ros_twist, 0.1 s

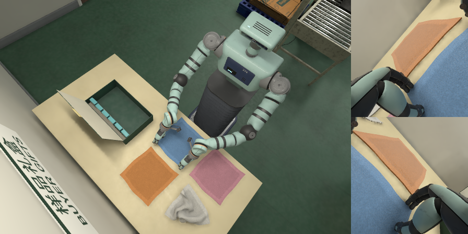R 660 -121 20, 0 0 -100, 100 -6 0, 38, tips 13 14 104, 18 65 105, 4 64 105. L 673 91 20, 0 0 -100, -100 6 0, 37, tips 13 -14 104, 18 -65 105, 4 -64 105. Base. Camera 949 142 1257, -35 -22 -91, -65 75 7

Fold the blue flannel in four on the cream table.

right_twist: {linear: {x: 0.000, y: 0.000, z: 0.000}, angular: {x: 0.00, y: 0.00, z: 0.00}}
right_gripper: {position: 0.038}
right_thumb: {thumb_x: 0.000, thumb_y: 0.000, thumb_z: 0.000}
right_index: {index_x: 0.000, index_y: 0.000, index_z: 0.000}
right_middle: {middle_x: 0.000, middle_y: 0.000, middle_z: 0.000}
left_twist: {linear: {x: 0.000, y: 0.000, z: -0.020}, angular: {x: 0.00, y: 0.00, z: 0.00}}
left_gripper: {position: 0.038}
left_thumb: {thumb_x: 0.000, thumb_y: 0.000, thumb_z: 0.000}
left_index: {index_x: 0.000, index_y: 0.000, index_z: 0.000}
left_middle: {middle_x: 0.000, middle_y: 0.000, middle_z: 0.000}
cmd_vel: {linear: {x: 0.000, y: 0.000}, angular: {z: 0.00}}
